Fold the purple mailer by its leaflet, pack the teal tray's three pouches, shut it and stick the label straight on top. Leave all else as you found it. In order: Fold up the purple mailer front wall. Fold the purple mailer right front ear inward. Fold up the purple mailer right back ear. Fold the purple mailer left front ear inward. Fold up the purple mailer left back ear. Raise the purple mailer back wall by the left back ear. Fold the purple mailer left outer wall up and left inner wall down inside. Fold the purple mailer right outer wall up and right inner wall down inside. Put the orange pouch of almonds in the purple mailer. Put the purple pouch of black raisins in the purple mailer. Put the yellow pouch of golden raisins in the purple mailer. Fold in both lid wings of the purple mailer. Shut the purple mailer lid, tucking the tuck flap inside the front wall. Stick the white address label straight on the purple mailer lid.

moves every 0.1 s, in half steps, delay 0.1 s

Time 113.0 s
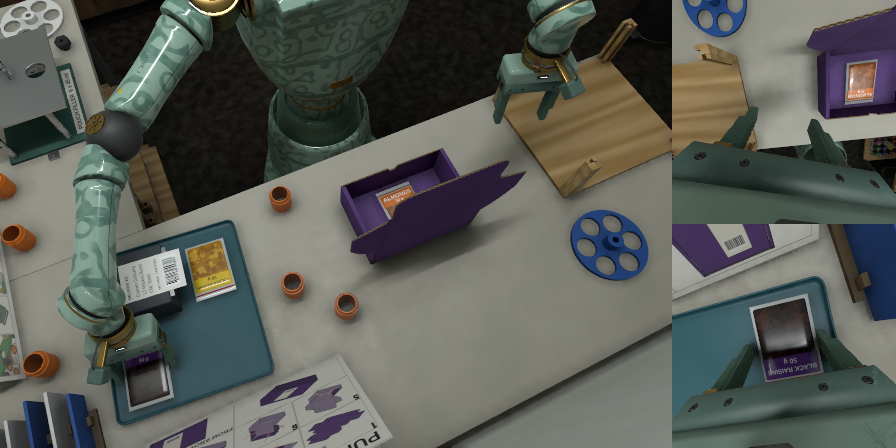C566 R413719272512592461405500470088e403667366 L583673381506599487400505494070e617619450

R499498502498500499497
hold
R499498502500500500497
hold
R502500501500500500497
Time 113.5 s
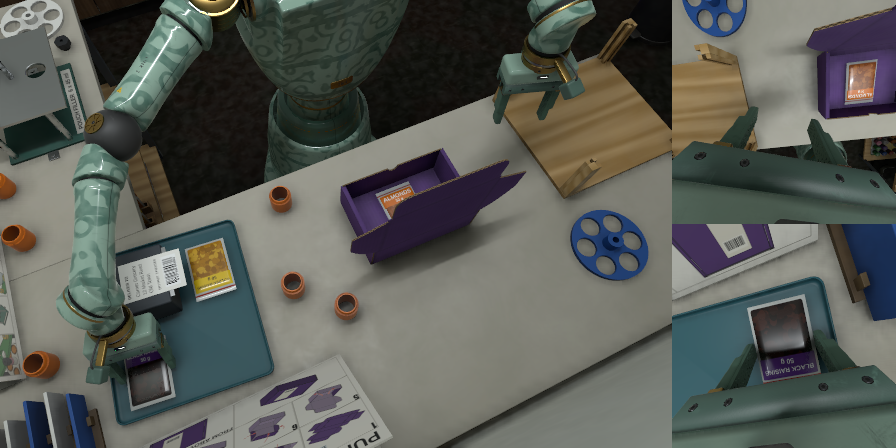C566 R413719272512591461405500470080e403667366 L583673381506599487400505494070e617619450

hold
hold
R499490502
R499476502
R500448500
